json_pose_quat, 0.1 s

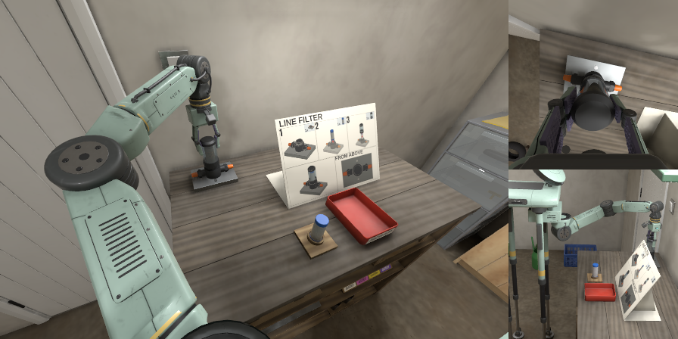R 829 -82 156, 0 0 -100, 20 -98 0, 54. Base. Head -21 39. Camera 237 -31 509, 72 -28 -63, -36 -93 0
{"arm": {"position": [0.829, -0.082, 0.156], "rotation": [0.002, 0.995, 0.101, 0.000], "gripper": 0.054}, "base": [0.000, 0.000, 0.000], "head": [-0.367, 0.681]}

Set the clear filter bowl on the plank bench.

{"arm": {"position": [0.825, -0.082, 0.158], "rotation": [-0.004, 0.936, 0.351, -0.002], "gripper": 0.045}, "head": [-0.365, 0.681]}
